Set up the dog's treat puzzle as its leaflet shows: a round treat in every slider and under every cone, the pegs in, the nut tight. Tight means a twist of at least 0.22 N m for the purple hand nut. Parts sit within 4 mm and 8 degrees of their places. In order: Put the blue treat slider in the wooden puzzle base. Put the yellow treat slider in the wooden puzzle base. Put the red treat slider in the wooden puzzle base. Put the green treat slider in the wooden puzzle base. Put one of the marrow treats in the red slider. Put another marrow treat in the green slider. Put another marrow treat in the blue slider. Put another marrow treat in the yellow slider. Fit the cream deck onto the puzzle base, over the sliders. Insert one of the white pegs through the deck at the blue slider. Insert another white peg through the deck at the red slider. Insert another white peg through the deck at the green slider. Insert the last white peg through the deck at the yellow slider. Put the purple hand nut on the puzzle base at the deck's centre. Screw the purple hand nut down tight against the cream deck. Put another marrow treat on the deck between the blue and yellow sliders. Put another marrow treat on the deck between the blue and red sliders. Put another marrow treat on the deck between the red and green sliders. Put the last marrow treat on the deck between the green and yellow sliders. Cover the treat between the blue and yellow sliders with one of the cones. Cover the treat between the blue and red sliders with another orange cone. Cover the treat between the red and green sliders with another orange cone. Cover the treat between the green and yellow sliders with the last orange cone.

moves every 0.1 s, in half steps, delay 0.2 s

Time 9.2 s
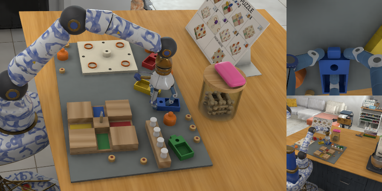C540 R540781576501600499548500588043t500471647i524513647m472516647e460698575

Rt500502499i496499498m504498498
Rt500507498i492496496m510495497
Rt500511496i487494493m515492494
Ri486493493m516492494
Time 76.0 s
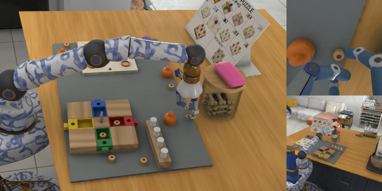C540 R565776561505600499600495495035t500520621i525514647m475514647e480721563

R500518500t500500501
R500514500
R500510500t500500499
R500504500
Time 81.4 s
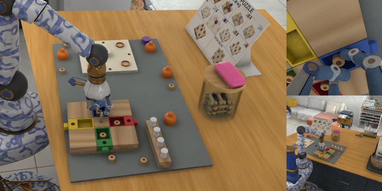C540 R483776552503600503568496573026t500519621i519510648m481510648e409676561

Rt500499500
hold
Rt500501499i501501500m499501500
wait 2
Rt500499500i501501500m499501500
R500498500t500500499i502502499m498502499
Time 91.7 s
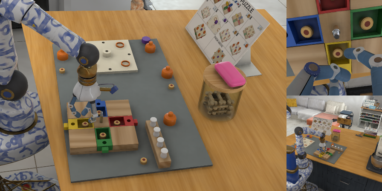C540 R475769540500600500455500410034t500519621i525514646m476514647e402676560

R507462571500480500500t500464510i511507500m489507499
R509474595500472500500t500478503i510506500m490506500
R510490607502466502500m493504500
R509498613502464502500
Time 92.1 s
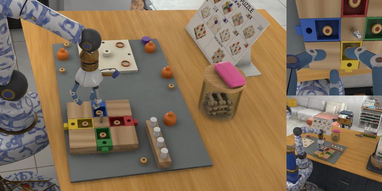C540 R476761551501600499467500406047t500472645i528517647m472516646e398677560

R509502613502460500500t500497500
R509502613502456500500
R511500615502456500500
R511500615502454500500t500499500
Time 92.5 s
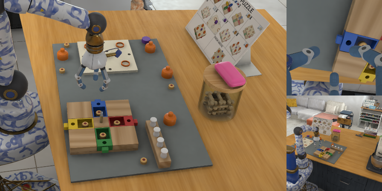C540 R478760575501600499495499400059t500463646i532519647m467519646e400677561

R509500615502454500500
R509502613504454500500
R511502613504454500500
R511500613502454500500
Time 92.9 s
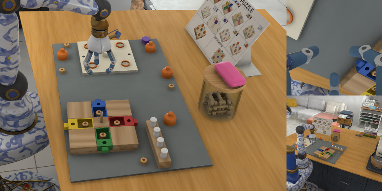C540 R481760600500600499528499404060t500462646i532519647m467519646e409676564

R511500613502456500500
R509502613502458500500
R511506613502462498500
R512516609502466498500
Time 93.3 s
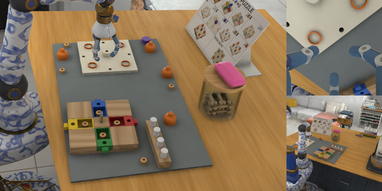C540 R483760624500600499558499418060t500462646i533519647m467519646e421678571

R510528599502470500500
R506540575502476500500
R504548548502482500500
R502542522502488498500
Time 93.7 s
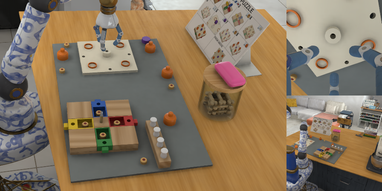C540 R485764646500600499575499434060t500462646i533519647m467519646e434684583

R503530508502494498500
R500514502
R500506500
hold
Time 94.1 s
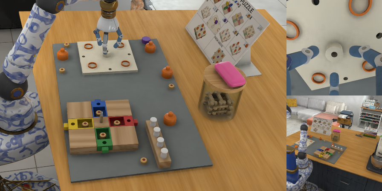C540 R486772650501600499580499440060t500462646i533519647m467519646e439687587

hold
R500508500t500502500i498498500m502499500
R502520500502500500500t500505500i496497500m504498500
R502528500
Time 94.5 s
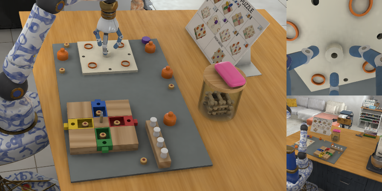C540 R486772650501600500580499440060t500462646i533519647m467519646e439687587

R500528498t500505500i496498500m504498500
R500522500t500505500i496498500m504498500
R500512500i496498500m504497500
R500504500t500504500i496498500m504497500
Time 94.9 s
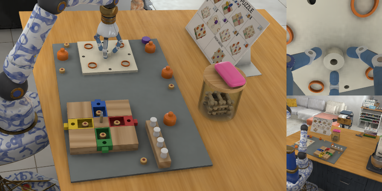C540 R486778650501600500580500440049t500468646i528516647m471517646e440688588

Rt500504500i496498500m504498500
Rt500504500i496498500m504498500
Rt500504500i496498500m504498500
Rt500504500i496498500m504498500
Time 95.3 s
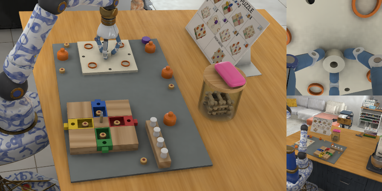C540 R486779650501600501580500440038t500473646i523514647m476514646e441688588

Rt500499500i496498500m504498500
Ri499500500m504498500
Rt500503499i497498499m502499499
Rt500508497i492495496m507496496
Rt500510497i489494495m509495495
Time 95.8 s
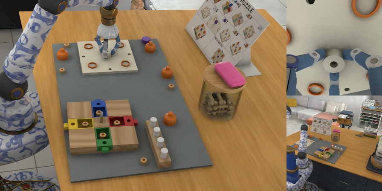C540 R486779650501600501580500440032t500475647i520512647m480512647e441688588

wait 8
R500500498
hold
hold
R500482496t500510497i488494495m511494496
R500462494t500511496i486494494m512493495
R499436488m513493494
R500416476i486493493m514492493
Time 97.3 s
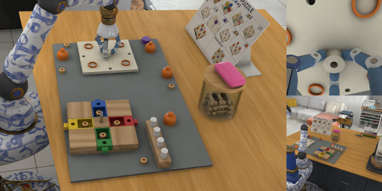C540 R486777650501600501580500440030t500477647i519511646m481512646e440688588

R502410452
R503418430
R503434412
R501450404
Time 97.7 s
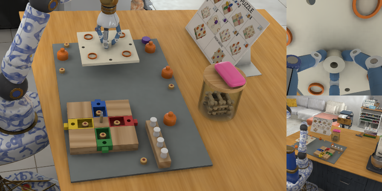C540 R486761642501600501580500440029t500477646i519512646m481512646e434684582

R502464396
R502476392498502502500
R505484388
R505490388
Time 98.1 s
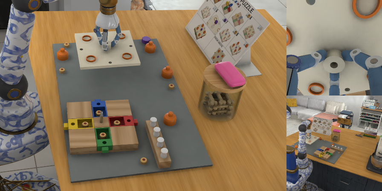C540 R486751622501600501580500440029t500477646i519512646m481512646e423679572

R503496388500502500500
R503498388
R505498388
R504498390
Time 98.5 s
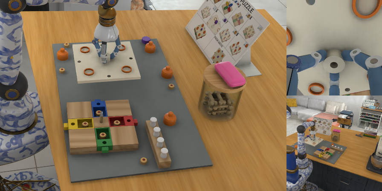C540 R486750598501600502579500439029t500477646i519512646m481512646e413677566

R503498388
R503498388498502500500
R503498388
R503498388t500511495i486494494m514493493
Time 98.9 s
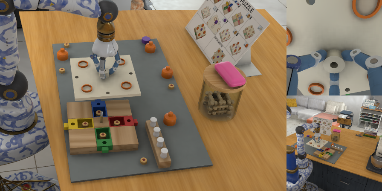C540 R487750574501600502579500439029t500477646i519512646m481512646e407676562

R502498392
R504500400
R504512418
R503522440498502500500
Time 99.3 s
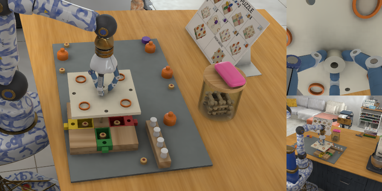C540 R487750550501600501579500438029t500478646i519512646m481512646e406676561

R500524468
R501520488
R500510498
R500502500
